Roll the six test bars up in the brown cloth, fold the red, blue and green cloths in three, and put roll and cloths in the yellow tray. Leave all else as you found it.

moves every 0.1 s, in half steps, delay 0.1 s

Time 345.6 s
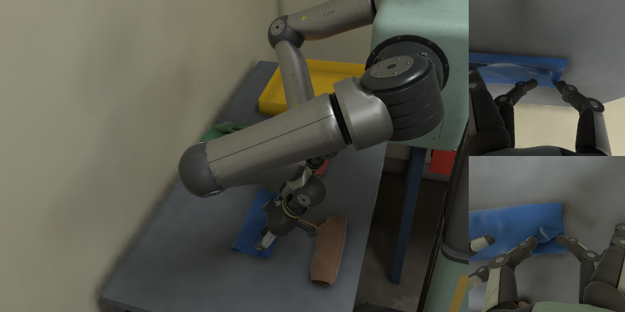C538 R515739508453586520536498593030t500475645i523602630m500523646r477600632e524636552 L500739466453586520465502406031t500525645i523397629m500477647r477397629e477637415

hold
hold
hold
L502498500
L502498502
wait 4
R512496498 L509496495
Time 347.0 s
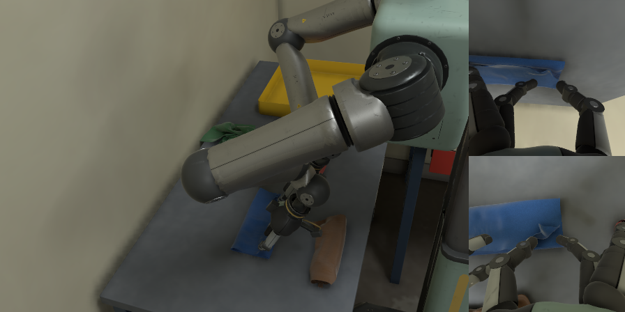C538 R521736507452586519535499594030t500475645i523602630m500523646r477600632e521636545 L505736463453586520465502406031t500525645i523397629m500477647r477397629e481644410

R521476495e460450426 L524478492e561586413
R518478499e470456438 L517478495e584590388
R520474501e477456435 L514474490e606584378
R522470500e478452429 L515466486e605562394
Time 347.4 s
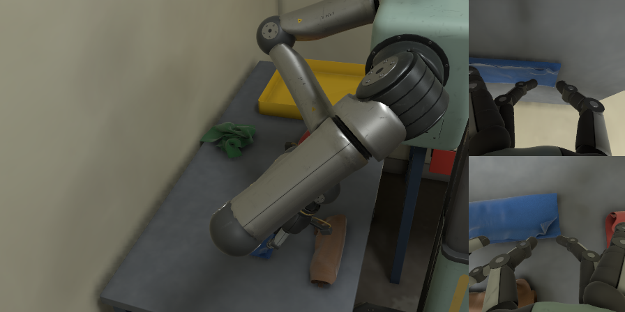C538 R525731507452586519535499594030t500475645i523602630m500523646r477600632e515626530 L509732461454586519465502406031t500525645i523397629m500477647r477397629e499663386

R520470499e485456435 L514466488e579536426
R516474501e490466450 L514472492e548516455
R512484502e495478469 L509480497e524506476
R506494503 L504488503500500502500e508502491
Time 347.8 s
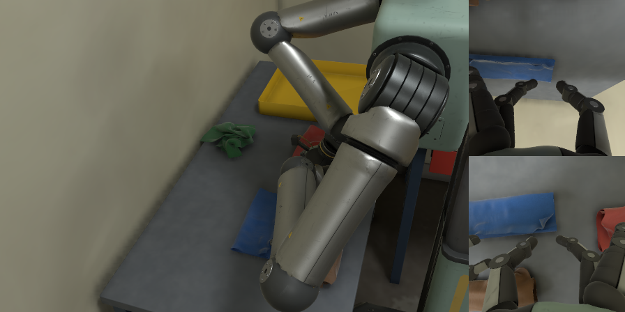C538 R528726506452586519535499594030t500475645i523602630m500523646r477600632e512619518 L511727458453586519465502406031t500525645i523397629m500477647r477397629e513668374

hold
L504498503
hold
R504498499
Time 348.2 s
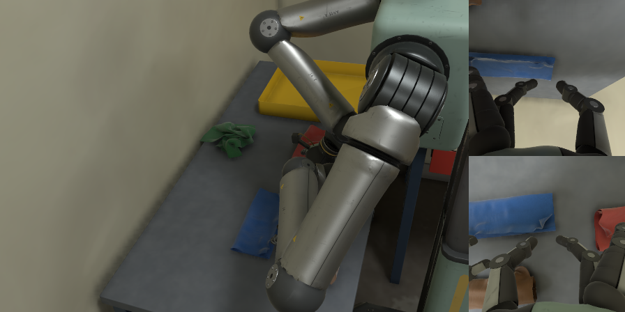C538 R528726507453586520536498593030t500475645i523602630m500523646r477600632e512619518 L511726459453586519465501406031t500525645i523397629m500477647r477397629e513668374

hold
hold
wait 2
R503498505 L502500502
hold
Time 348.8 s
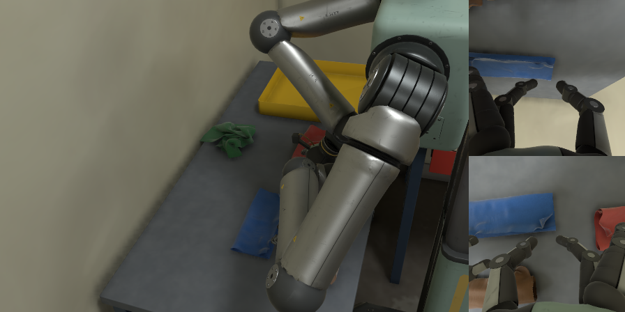C538 R528726507453586519535498593030t500475645i523602630m500523646r477600632e512619518 L511726459452586519465501406031t500525645i523397629m500477647r477397629e513668374

hold
R502500500
hold
hold
Le480486501
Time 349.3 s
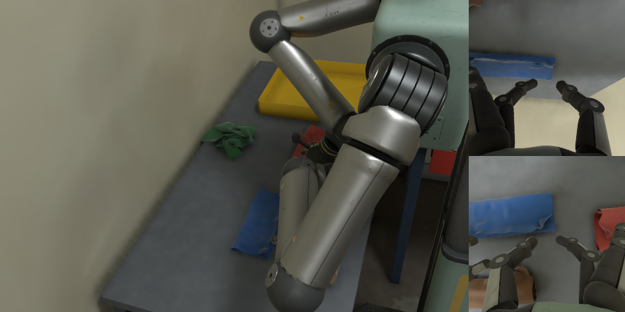C538 R528726507452586520535498593030t500475645i523602630m500523646r477600632e512619518 L511726459453586519465501406031t500525645i523397629m500477647r477397629e513668374

L504498503e464474498
Le458468495
Le462470498
Le466470498
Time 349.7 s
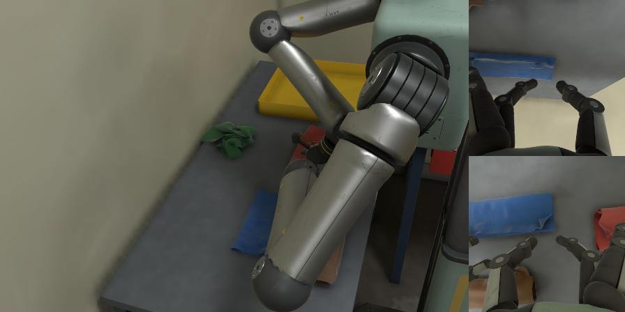C538 R528726507453586520536498593030t500475645i523602630m500523646r477600632e512619518 L511726459452586519465501406031t500525645i523397629m500477647r477397629e505662374

Le467470501
R502500502500500498500 L502498500
R495500503501502492500 L498496498
R487498504501502484500 L497494495500500498500
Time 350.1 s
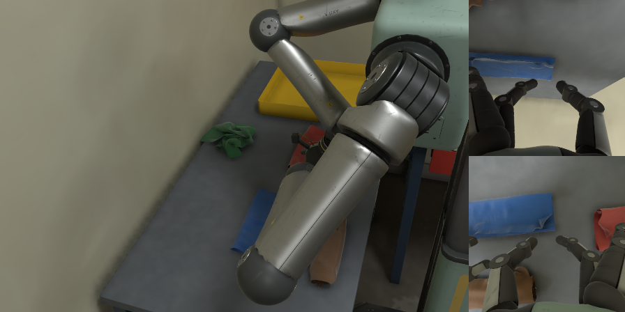C538 R528726507455587520536497593030t500475645i523602630m500523646r477600632e512617521 L511726459452586519465501406031t500525645i523397629m500477647r477397629e501658373

R479498503498502473500 L493492491499500496500
R473500504497502467500e512460620 L494492489497500495500
R469500503497502467500e517478614 L492492488497500495500
R469500503497502467500e520486585 L492490488499500496500e542504458
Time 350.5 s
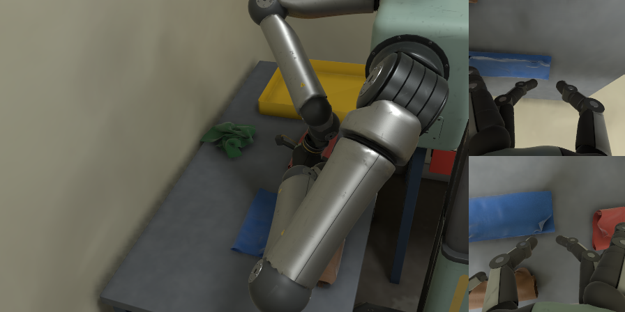C538 R521727508478595521536488592030t500475645i523602630m500523646r477600632e514610542 L509725456456588517465501406031t500525645i523397629m500477647r477397629e509660365

R469498503498502465500e520496564 L492490486499500496500e545502461
R469500503498502465500e516506547 L490488488499500496500e559514463
R470504507497502467500e510506524 L490490490e574520472
R473506506499502471500e502504502 L490490490498500498500e581526477
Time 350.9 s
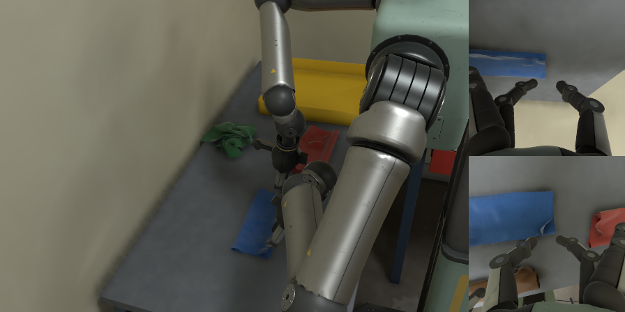C538 R515727509503598520534480592030t500475645i523602630m500523646r477600632e517610551 L506723453459590516465501406031t500525645i523397629m500477647r477397629e523663357

R477514506501502484500 L491490490498500498500e592528485
R481522505503500494500 L490490488498500498500e600530497
R483526505504500499500 L490488488498500498500e604532508
R485528506 L488488486496500497500e608532520
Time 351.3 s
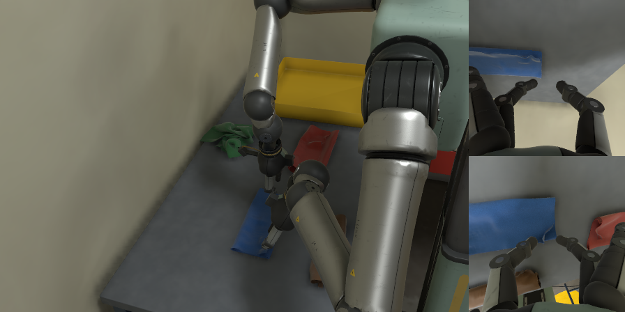C538 R511731510508597522534477591030t500475645i523602630m500523646r477600632e516613548 L504722451462591516465502406031t500525645i523397629m500477647r477397629e545670356

R493530507502500500500 L488490488496500497500
R501532508502500500500e506538499 L488490488496500497500
R511532506e512546510 L486490489496500497500
R519526509e510534510 L485492493496502499500
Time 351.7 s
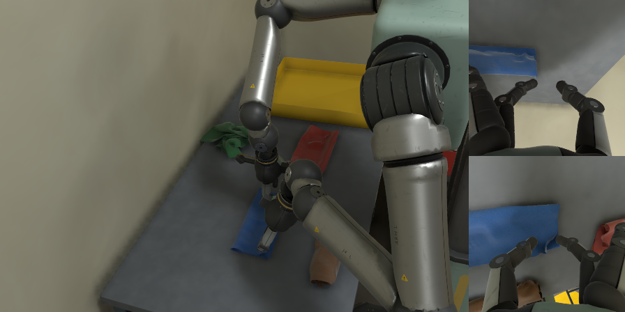C538 R511738511509597523534475591030t500475645i523602630m500523646r477600632e517620548 L501720448465593514465501406031t500525645i523397629m500477647r477397629e568676366

R526514513e508514514 L482494499496504499500
R530506513e507504517 L482494501496506499500
R532502516e509504520 L483494503496506499500
R533500518 L483494503496506499500
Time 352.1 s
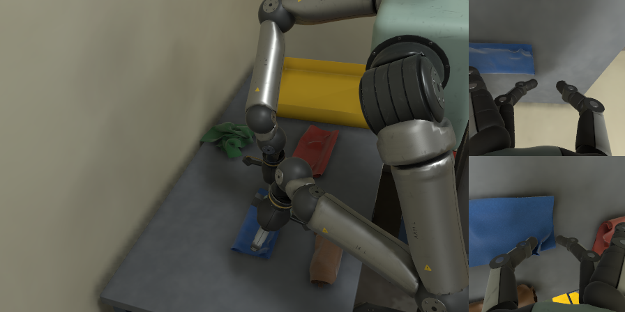C538 R516741514509597523534476591030t500475645i523602630m500523646r477600632e519622552 L498719448467593513461499408031t500525645i523397629m500477647r477397629e577681378

R534498516 L483494503496506499500
R534494516 L483494503496508499500
R530488513498500500500 L483494503494510499500
R524482512496500501500 L485492506494510499500
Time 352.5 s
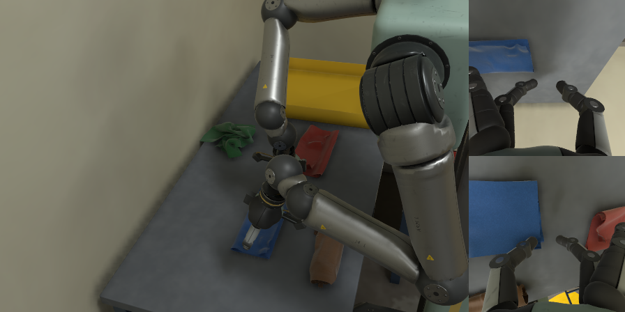C538 R523739517508597522534477591030t500475645i523602630m500523646r477600632e521621556 L493718449469594512455496411031t500525645i523397629m500477647r477397629e580684389

R520474512493500503500 L483492503494510499500
R516468511491502503500 L483492503496510497500
R513466508489504504500 L485492504494510497500
R507466505489508506500 L485492506494510499500
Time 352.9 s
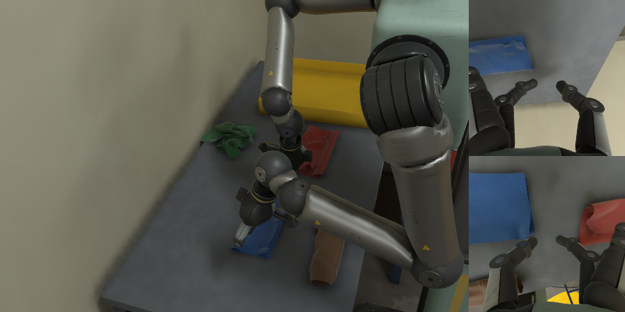C538 R526733519506599515536484592030t500475645i523602630m500523646r477600632e525617565 L489717450472595510448494415031t500525645i523397629m500477647r477397629e579686400

R505464505487512506500 L483492503494512499500
R501464504487514506500 L484492501494512497500
R501464504487514506500 L485492504494512497500
R501466504487514506500 L485492504494512497500
